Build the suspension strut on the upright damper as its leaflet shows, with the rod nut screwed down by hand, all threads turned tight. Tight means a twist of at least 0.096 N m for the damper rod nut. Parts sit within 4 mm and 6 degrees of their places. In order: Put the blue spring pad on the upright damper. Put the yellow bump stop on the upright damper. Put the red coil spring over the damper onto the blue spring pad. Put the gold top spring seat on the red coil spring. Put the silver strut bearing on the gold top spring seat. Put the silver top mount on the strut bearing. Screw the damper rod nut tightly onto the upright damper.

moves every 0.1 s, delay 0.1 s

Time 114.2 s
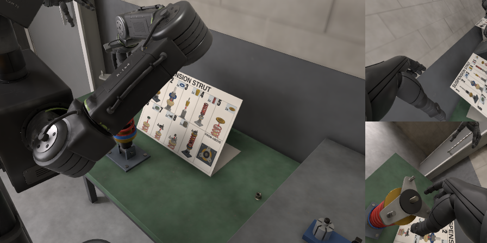C536 R455607473506600504443500582042t512503604i520581606m504534554r491533591l483531546e502548388 L409589539559581492419557487081t513510603i518411604m503410605r489410602l476412586e325604492

R523484487500514500500
R531493482500519501500t500501500
R538501479500522501500
R539504478500524501500e496484470
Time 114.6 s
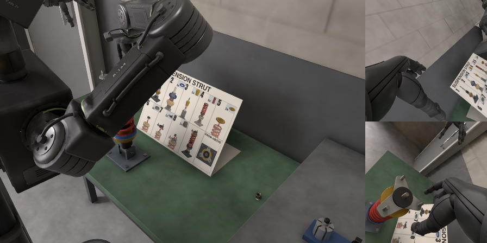C536 R463602469506600503457500591040t512505604i520581606m504534554r491533591l483531546e502544379 L409589539559581491419557487081t513510603i518411604m503410605r489410602l476412586e325604492

R539507478499524500500e493483472
R539508479499524500500e491483475
R539509479499524500500e490486478
R540511479500524500500e495491479
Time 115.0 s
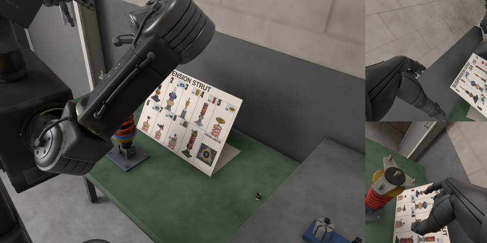C536 R477605462505600501484500599040t512505604i520581606m504534554r491533591l483531546e500538369 L409589539559581492419557487081t513510603i518411604m503410605r489410602l476412586e325604492

R540512478500524500500e502499480
R540513478500524500500e510507481
R540515478500524500500e515514482
R540516478500524500500e519519483
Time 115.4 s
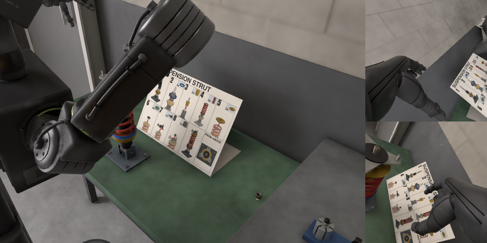C536 R490609455505600499512500599040t512505604i520581606m504534554r491533591l483531546e502540362 L409589539559581492419557487081t513510603i518411604m503410605r489410602l476412586e325604492

R540517479500524500500e522523484
R540518478500524500500e523527484
R540519478500525500500e523530485
R540520478500525500500e520529486
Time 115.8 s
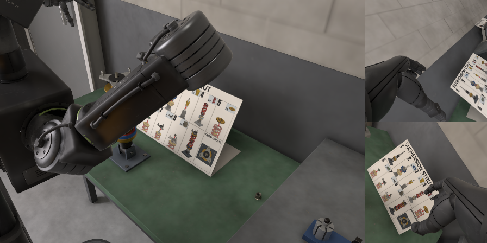C536 R504615448503600498539500592040t512505604i520581606m504534554r491533591l483531546e510548356 L409589539559581492419557487081t513510603i518411604m503410605r489410602l476412586e325604492

R539521479500524500500e519530486
R539523479500524500500e516528489
R540524478500524500500e516531489
R540525478500525500500e513527490
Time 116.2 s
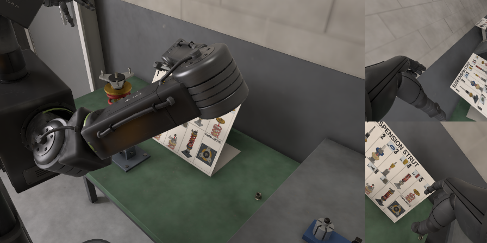C536 R517622441502600498564500577040t512505604i520581606m504534554r491533591l483531546e516558352 L409589539559581492419557487081t513510603i518411604m503410605r489410602l476412586e325604492

R541526478501524500500
R540527478500524500500
R540529478500524499500e509524497
R540530478500525499500e510528497
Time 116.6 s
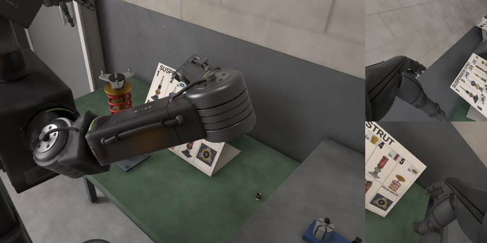C536 R531631435500600498583501556040t512505604i520581606m504534554r491533591l483531546e519566349 L409589539559581492419557487081t513510603i518411604m503410605r489410602l476412586e325604492

R540533478500524499500e509526499
R540535478501524500500e507522502
R540537478501524500500
R540540478501524500500
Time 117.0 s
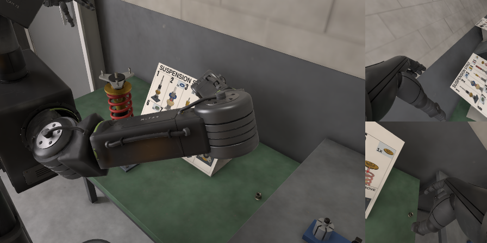C536 R544642428500600499595501531040t512505604i520581606m504534554r491533591l483531546e521574348 L409589539559581492419557487081t513510603i518411604m503410605r489410602l476412586e325604492

R539544479500524499500
R538549479500524499500
R536554481500522499500
R533558482501520499500
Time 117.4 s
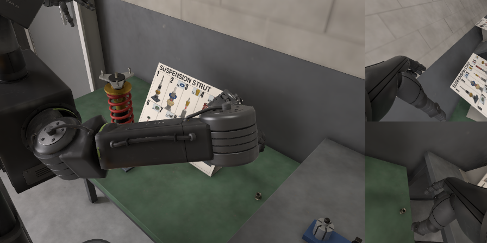C536 R557657421499600499600501503040t512505604i520581606m504534554r491533591l483531546e524583352 L409589539559581492419557487081t513510603i518411604m503410605r489410602l476412586e325604492

R526560485501516499500
R519560488501512499500e502542515 Le500500500
R511552493500507499500e500541510
R505541496500504499500
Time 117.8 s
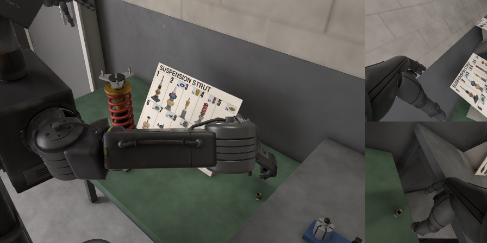C536 R566677416499600500599501485040t512505604i520581606m504534554r491533591l483531546e525596357 L409589539559581492419557487081t513510603i518411604m503410605r489410602l476412586e325604492

R501525498
hold
hold
R500500499
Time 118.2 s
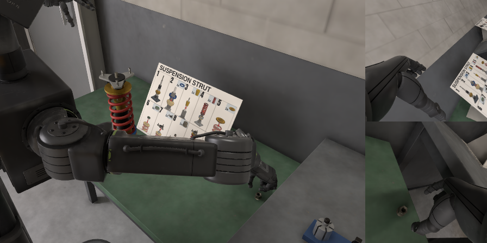C536 R567685416500600500599500483040t512505604i520581606m504534554r491533591l483531546e524601358 L409589539559581492419557487081t513510603i518411604m503410605r489410602l476412586e325604492

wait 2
Ri499500500
Rt500497501i498502500m500500501r500499498
Rt500491501i495505499m501501504r501496488l500500501
Rt500487499i494507498m501501505r501496475l500501502
Rt500488498m501502506r500501470l499501504
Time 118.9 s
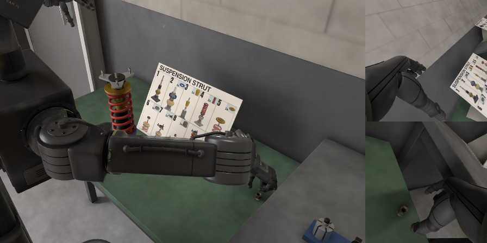C536 R567685416500600500599500483048t512499605i516585605m505534556r492530583l483531546e524601358 L409589539559581492419557487081t513510603i518411604m503410605r489410602l476412586e325604492

Rm500502505r500503479
hold
hold
Rr500502498
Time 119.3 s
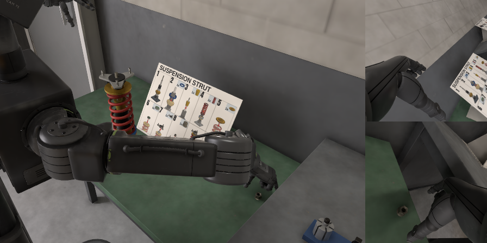C536 R567685416500600500599500483060t512490603i513589604m505536562r492533557l482532550e524601358 L409589539559581492419557487081t513510603i518411604m503410605r489410602l476412586e325604492

Rt501510501i500495501
Rt501516501i500489501
Rt500515501i500489501r500500499
Rt500512500i500488500
Ri500488500
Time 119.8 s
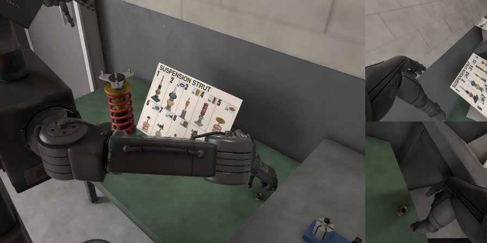C536 R567685416500600500599500483038t513506605i513576605m505536562r492534556l482532550e524601358 L409589539559581492419557487081t513510603i518411604m503410605r489410602l476412586e325604492

Rt500507500i500488500
Rt500506500i500495500
Rt500504500i500496500
Rt500499500i499500500
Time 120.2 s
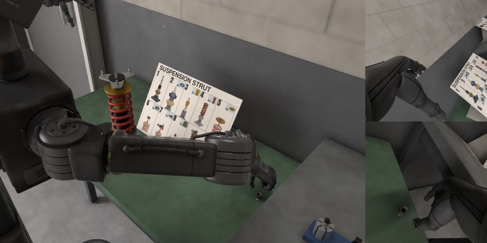C536 R567685416500600500599500483025t513513604i513565605m505536562r492534555l482532550e524601358 L409589539559581492419557487081t513510603i518411604m503410605r489410602l476412586e325604492

Rt500504499i500493499
Rt500501500i500499500
Rt500508499i501492499
Rt500499500i500502500
Rt500499500i500502500
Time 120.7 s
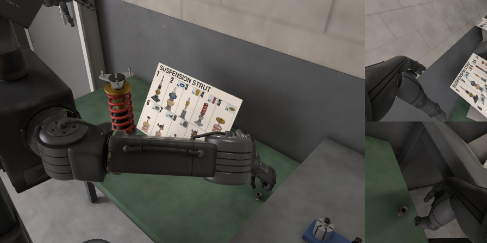C536 R567685416500600500599500483018t513517604i513560605m505536562r492534555l482532550e524601358 L409589539559581492419557487081t513510603i518411604m503410605r489410602l476412586e325604492

R500504502
R501512506
R501520510
R502525510500501500500
